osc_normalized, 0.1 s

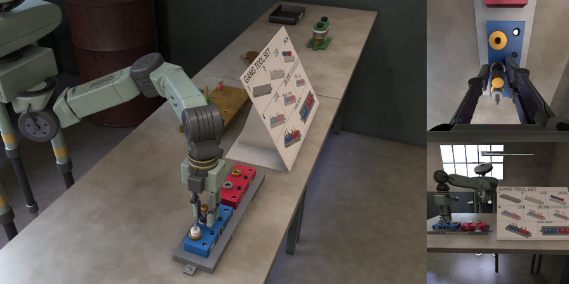R 801 -119 78, 0 0 -100, 100 -1 0, 27. Base. Camera 1118 -765 767, -34 75 -56, 91 41 -1

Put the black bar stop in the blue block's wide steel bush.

[0.000, 0.000, 0.000, 0.000, 0.000, 0.000, 0.47, 0.000, 0.000, 0.000]
